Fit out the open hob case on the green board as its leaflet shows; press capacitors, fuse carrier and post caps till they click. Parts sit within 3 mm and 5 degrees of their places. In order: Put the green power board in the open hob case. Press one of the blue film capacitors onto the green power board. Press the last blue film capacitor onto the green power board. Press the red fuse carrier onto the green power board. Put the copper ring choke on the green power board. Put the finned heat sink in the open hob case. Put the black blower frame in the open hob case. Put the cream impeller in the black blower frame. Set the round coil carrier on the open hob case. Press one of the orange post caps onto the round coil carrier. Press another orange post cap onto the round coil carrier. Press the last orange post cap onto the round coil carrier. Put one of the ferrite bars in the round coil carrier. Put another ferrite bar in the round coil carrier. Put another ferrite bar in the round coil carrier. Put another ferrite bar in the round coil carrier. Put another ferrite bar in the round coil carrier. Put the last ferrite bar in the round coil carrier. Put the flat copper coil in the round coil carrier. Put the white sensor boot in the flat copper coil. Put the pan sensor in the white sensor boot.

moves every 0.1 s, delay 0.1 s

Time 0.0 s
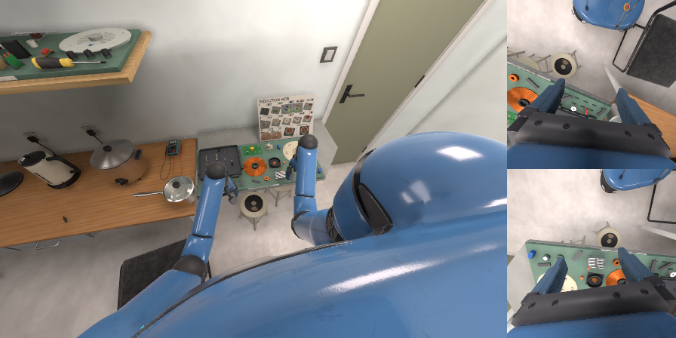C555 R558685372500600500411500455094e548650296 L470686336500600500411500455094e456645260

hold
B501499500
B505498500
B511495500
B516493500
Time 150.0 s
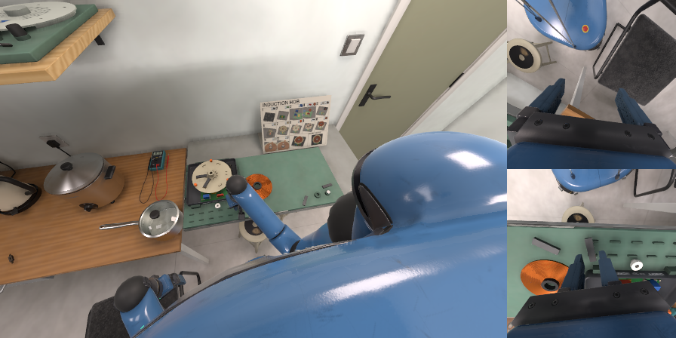C555 R486691330497600506408500461029e542654272 L426693248500600500422500438094e477643188

R501517499495500498500
R500513500
R500508500499500499500
R500504499
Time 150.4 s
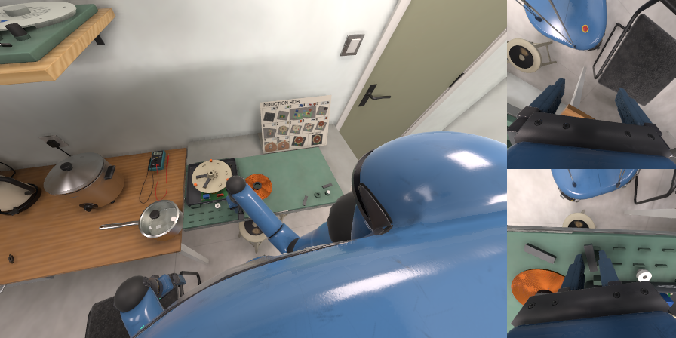C555 R486698330500600500408500461029e541654273 L426693248500600500422500438094e477643187

hold
hold
R500499500500500500471
hold
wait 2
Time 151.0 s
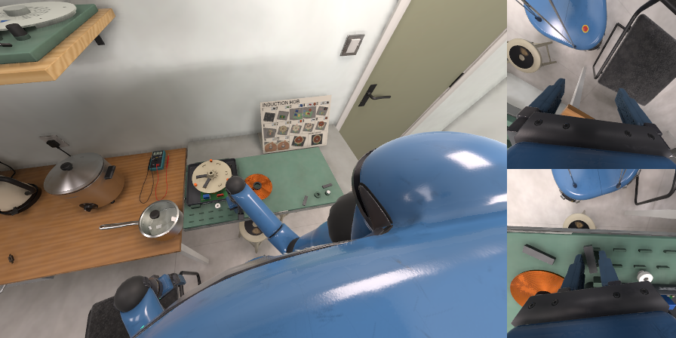C555 R486699329500600500408500461029e541654274 L426693248500600500422500438094e477643188

hold
hold
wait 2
R500495500
R499488501500499501500
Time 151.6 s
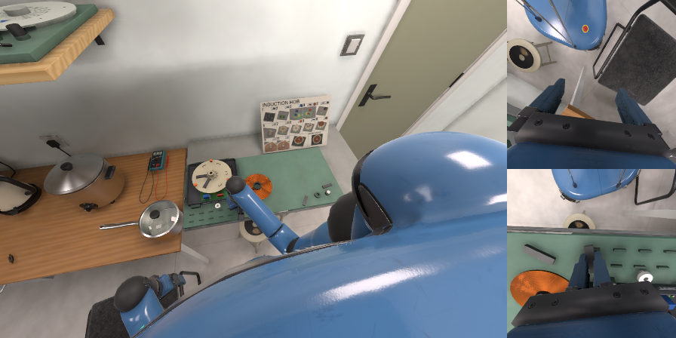C555 R486699329500600500408500461014e541654274 L426693248500600500422500438094e477643188

R494480506500498501500
R488474513500497500500
R479475524500494499500
R471481533500492499500
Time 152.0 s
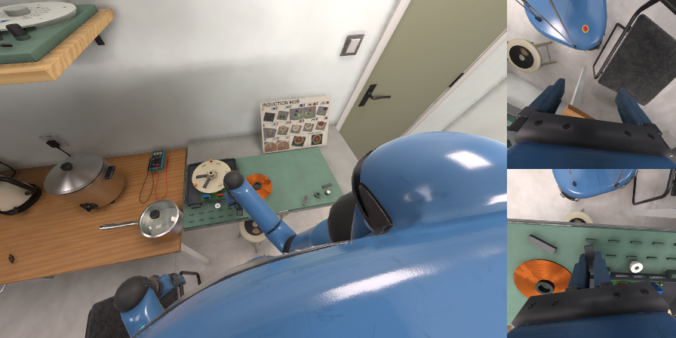C555 R483691332500600500409500458014e537654277 L426693248500600500422500438094e477643188

R467484537500491500500
R466485537500490500500
R466486536500490500500
R467488535501491500500
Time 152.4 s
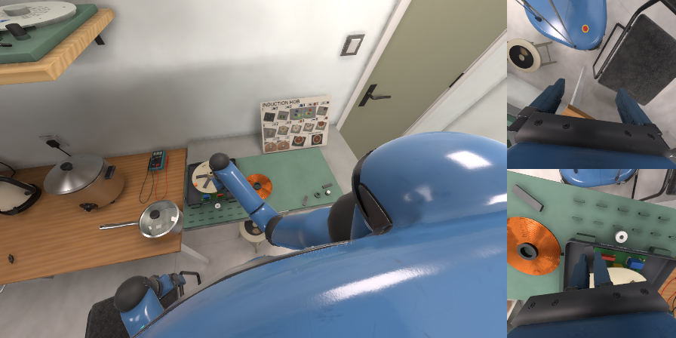C555 R470683347501600500416500446014e522648293 L426693248500600500422500438094e477643187

R472495532501492501500
R477503526500493501500
R487509515
R496511505
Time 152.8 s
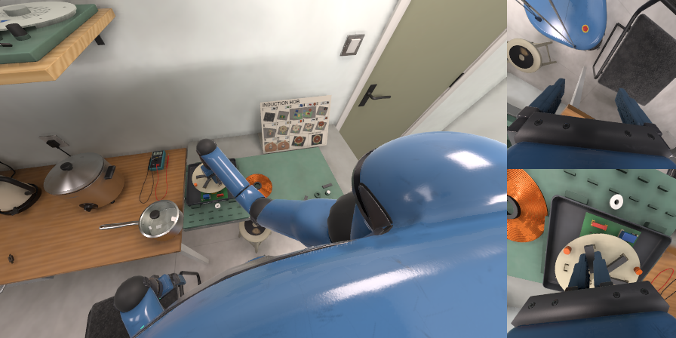C555 R456682362501600499424500436014e510639306 L426693248500600500422500438094e477643187

R500507500
R501502499501500500500
hold
hold
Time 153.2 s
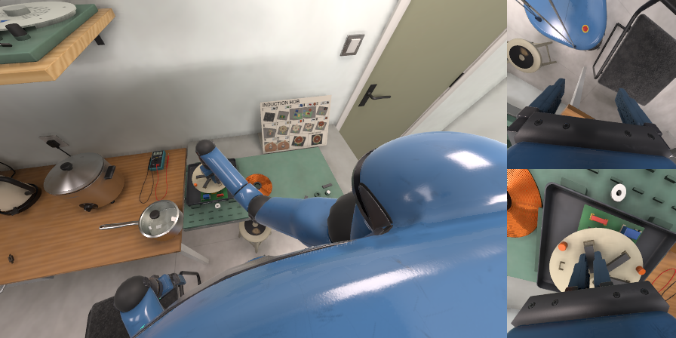C555 R456684363501600500424500436014e510639306 L426693248500600500422500438094e477643188

R500503500500499500500
R500506500
R500507500
R500505500
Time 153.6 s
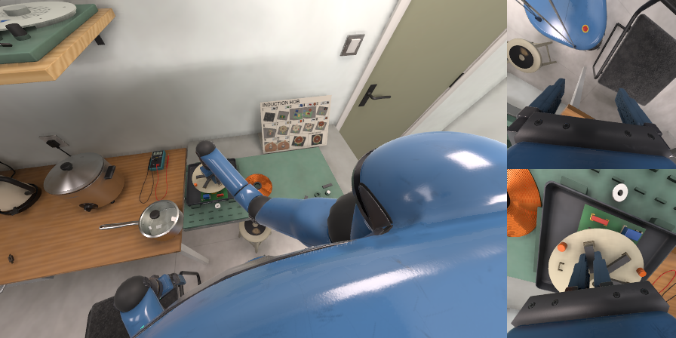C555 R456686362501600500424501435014e510639305 L426693248500600500422500438094e477643187

R500504499
R500504499
hold
hold
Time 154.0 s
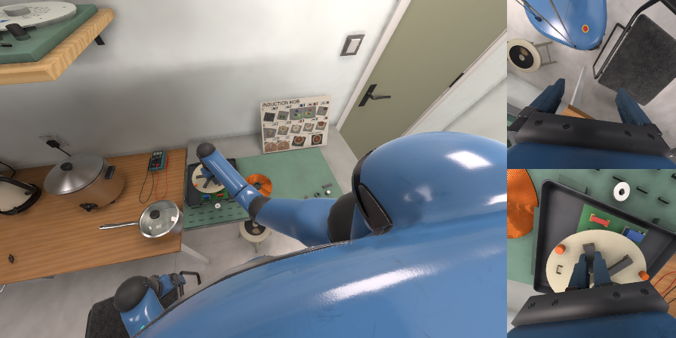C555 R456688362501600500424501435014e510639305 L426693248500600500422500438094e477643188

hold
R500500500
R500500500500500500515
hold
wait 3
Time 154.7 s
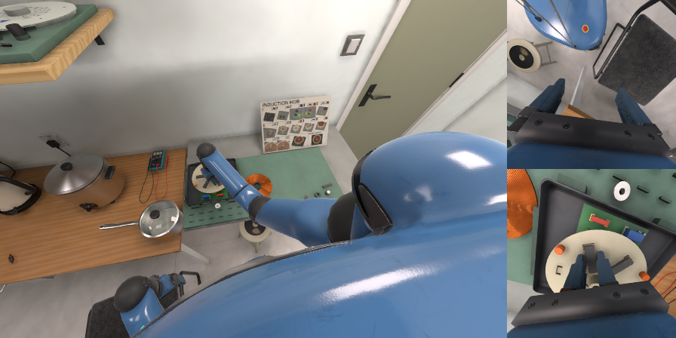C555 R456688362501600500424501435029e510639305 L426693248500600500422500438094e477643188

hold
R501495500
R502489499500499500500
R510484495500497501500
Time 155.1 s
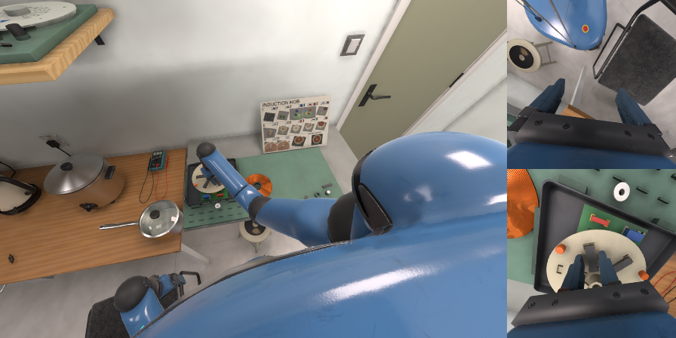C555 R456687362501600500424501435029e510639305 L426693248500600500422500438094e477643187

R521483488500494501500
R533489482500490502500
R541497477501488503500
R545503475501487503500
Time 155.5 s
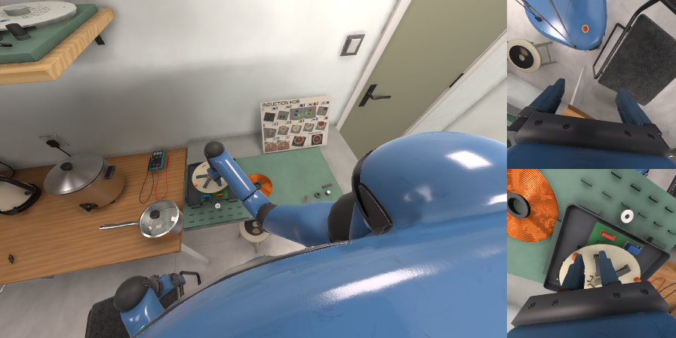C555 R469681355497600501434499425029e521647297 L426693248500600500422500438094e477643187

R545505475501487502500
R545506475501487502500
R544506475501487502500
R544506475502487502500
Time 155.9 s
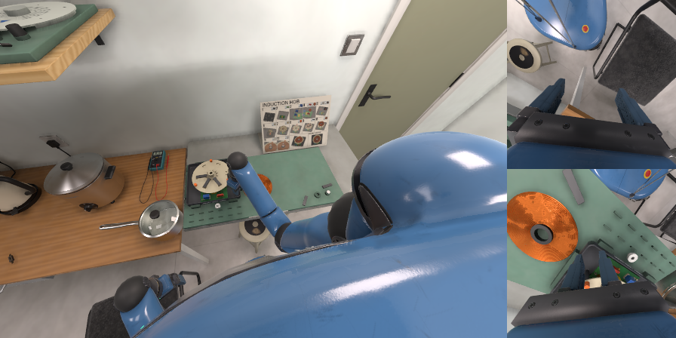C555 R486683346493600502448498415029e533652286 L426693248500600500422500438094e477643188

R544506476502487502500
R539507478502488502500
R532507482501490501500
R521508488501494500500
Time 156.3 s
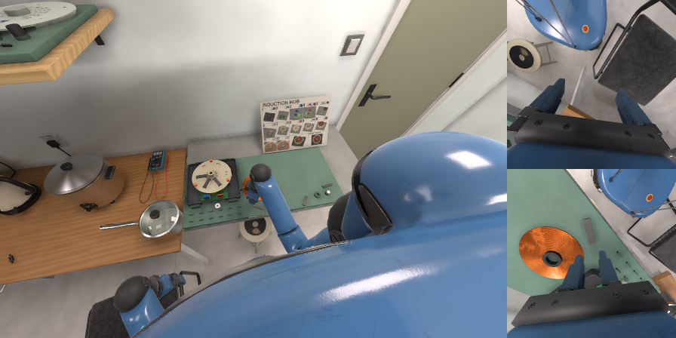C555 R504686336489599504465499406029e545654269 L426693248500600500422500438094e477643188

R511508494500497500500
R504505498
R501501500500500500500
hold
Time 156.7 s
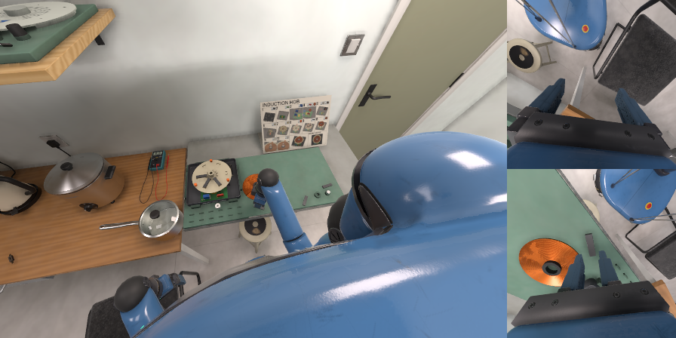C555 R509688333488599503469500405029e548654263 L426693248500600500422500438094e477643188

hold
R500505499
R500512499
R500520500500501500500
R501525500
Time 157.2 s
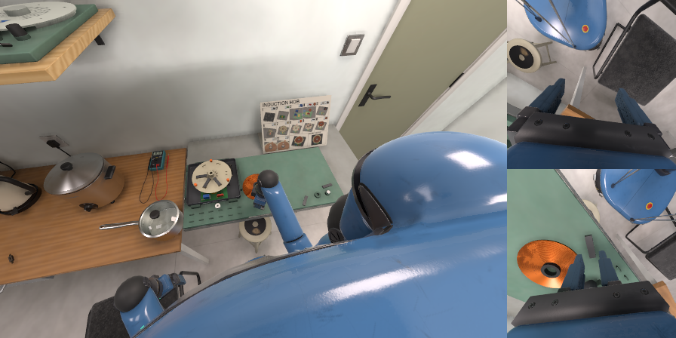C555 R509691333488599504469500405029e549654262 L426693248500600500422500438094e477643188

R501521500
R500513500
R500506500
hold
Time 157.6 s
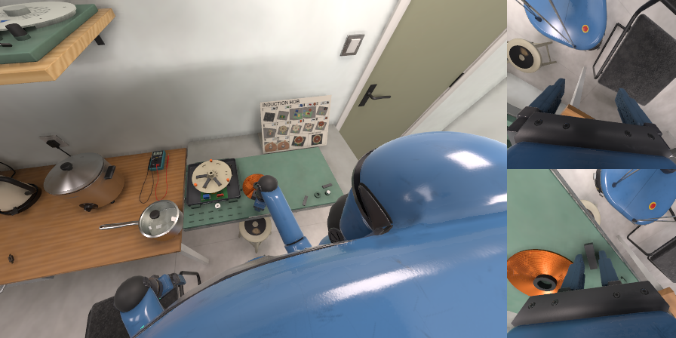C555 R509700333488599504468500405029e550654260 L426693248500600500422500438094e477643188

hold
R500499499500500500471
hold
R500500500
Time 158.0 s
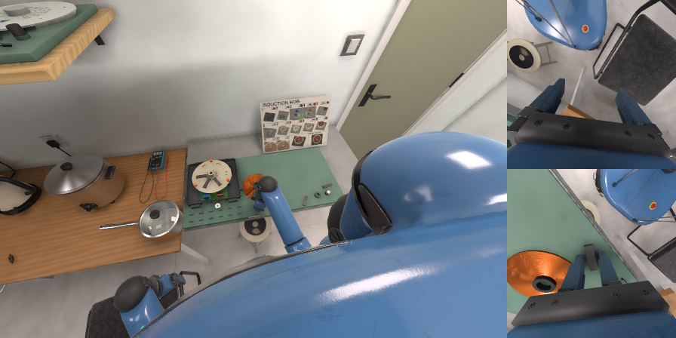C555 R509700333488599504468500405029e550654260 L426693248500600500422500438094e477643188

hold
hold
hold
hold
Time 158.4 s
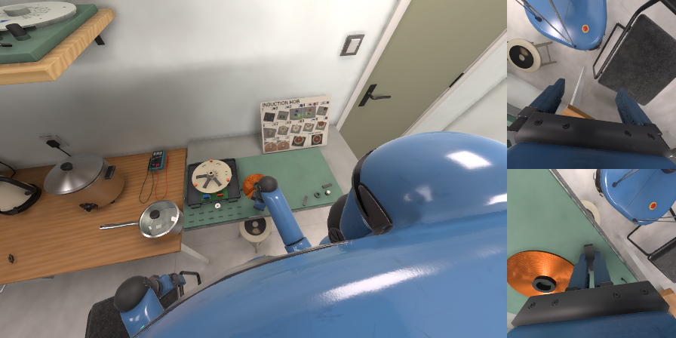C555 R509700333488599504468500405014e550654260 L426693248500600500422500438094e477643188

hold
R500494500
R499487500
R495478503500501500500
R490470507500502500500
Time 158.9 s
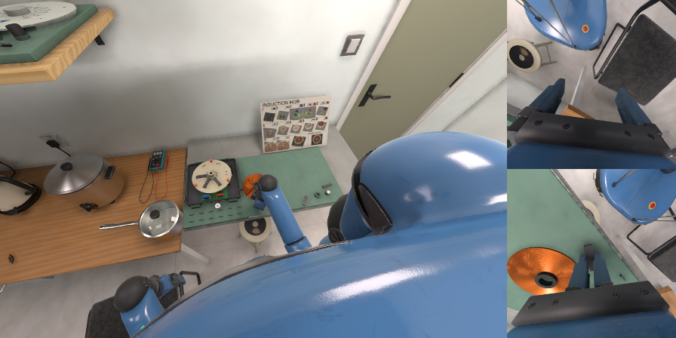C555 R508696333488599504468500405014e550654260 L426693248500600500422500438094e477643188

R479470516500505500500
R468475523500507499500
R461483528499508499500
R459489529499509500500
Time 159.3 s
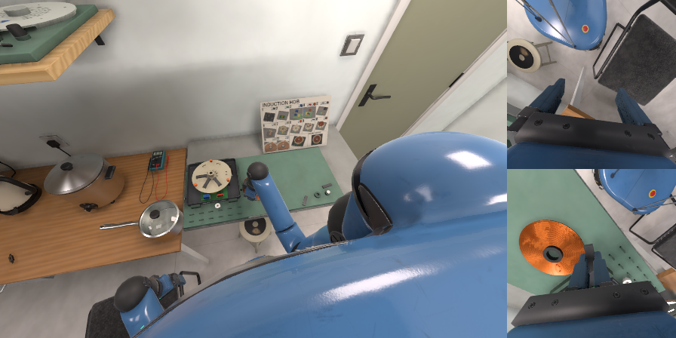C555 R498684341490599505460500408014e544654272 L426693248500600500422500438094e477643188

R458492530500510501500
R459492529501510501500
R459491529501509501500
R459491530500509500500
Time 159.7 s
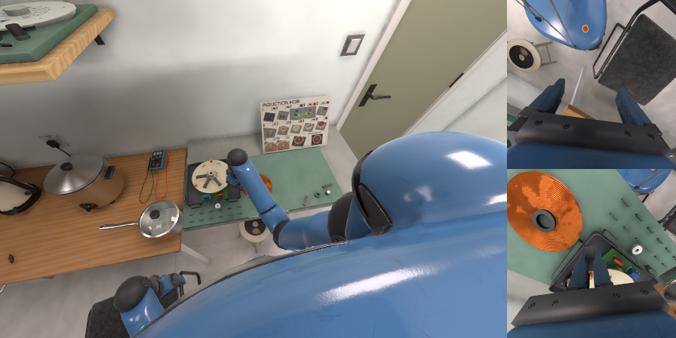C555 R479681354490599506447500415014e531651288 L426693248500600500422500438094e477643187

R458492530500509500500
R458492530501509501500
R459492529501509501500
R459492529500509501500
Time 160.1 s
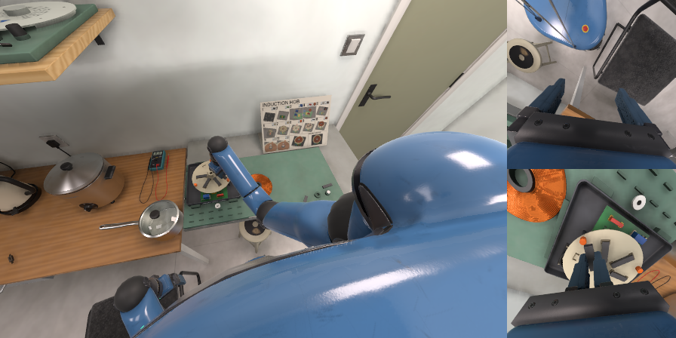C555 R461677367491599507436500423014e517643303 L426693248500600500422500438094e477643187

R459494530500509501500
R460498529501509500500
R468510523501507500500
R478519516501505501500
